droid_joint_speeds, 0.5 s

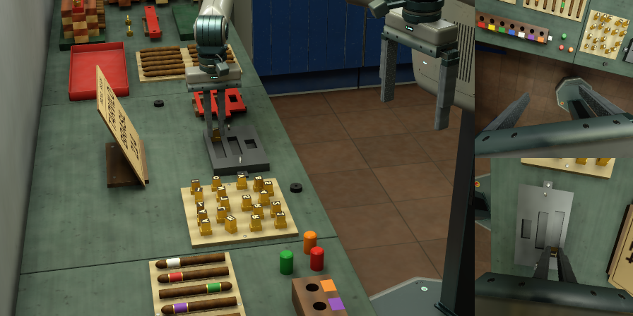R joints 97 62 -107 115 -92 78 -16, 527 -363 47, 0 0 -100, 93 -36 0, 17. L joints 120 51 -89 120 119 -101 72, 460 248 325, 0 0 -100, 0 -100 0, 128. Torso joints 703. Base. Camera 1361 1184 921, -44 -76 -48, -86 51 -3

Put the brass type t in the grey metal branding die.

[-0.02, 0.01, -0.01, -0.01, -0.02, -0.02, -0.01, 1.00, 0.00, 0.00, 0.00, 0.00, 0.00, 0.00, 0.00, 0.00, 0.000, 0.000, 0.000, 0.000]
